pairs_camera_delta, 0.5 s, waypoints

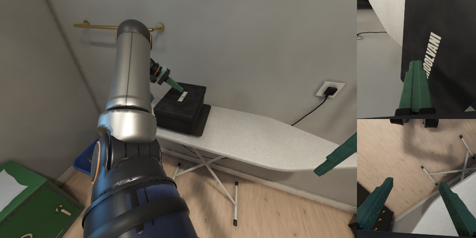R 263 110 192, 0 76 65, -42 -59 69, 80. L 11 -157 706, 78 48 40, -63 60 49, 0. Camera 1402, 0 -76 -65

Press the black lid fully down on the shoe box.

R: position x=+0 y=+0 z=+0 | L: position x=-18 y=-52 z=-44 rotation rx=+0.1 ry=+0.0 rz=-0.3 grip=+43
